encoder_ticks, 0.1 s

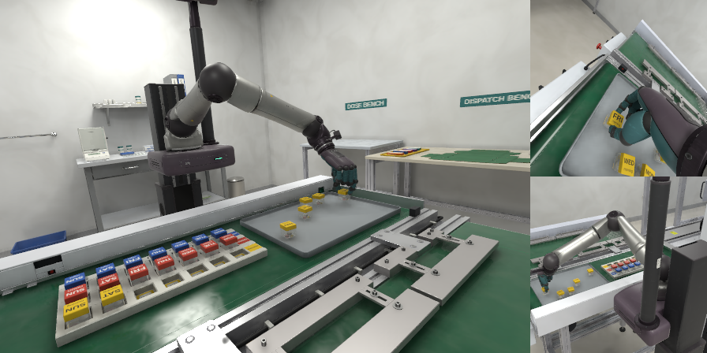R joints 1 75 67 93 -116 68 99, 537 336 48, 0 0 -100, 100 4 0, 13, tips 15 27 124, 16 67 125, 7 44 69, -10 40 61, -21 40 56. Torso joints 751. Base. Camera 1067 -345 286, -80 56 -21, 59 81 -8
2059,2906,2808,3104,733,2819,3179,13,15,27,124,16,67,125,7,44,69,-10,40,61,-21,40,56,751,0,0,2048

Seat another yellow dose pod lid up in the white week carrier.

2075,2878,2825,3117,761,2825,3162,0,16,42,120,17,54,121,6,44,67,-10,40,59,-21,39,54,751,0,0,2048
